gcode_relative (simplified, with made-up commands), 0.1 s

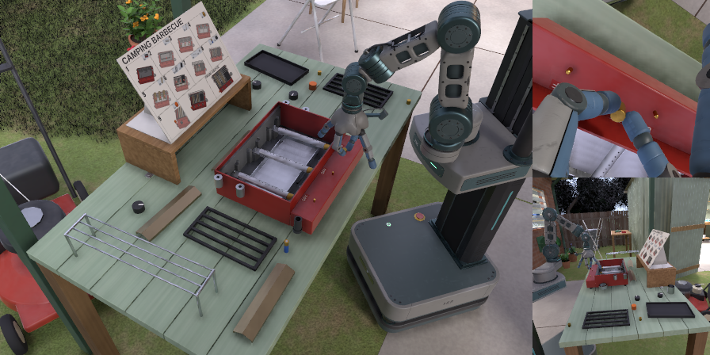R 414 -36 151, -1 0 -100, 88 47 0, 10, tips 0 -14 157, 104 0 153, 0 15 157, -102 0 154. Base. Camera 951 957 1167, -19 -67 -72, -96 28 -1

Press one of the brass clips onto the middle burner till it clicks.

G91 G1 X2.5 Y-2.2 Z2.0 A0.0 B0.0 C0.3 S0.0
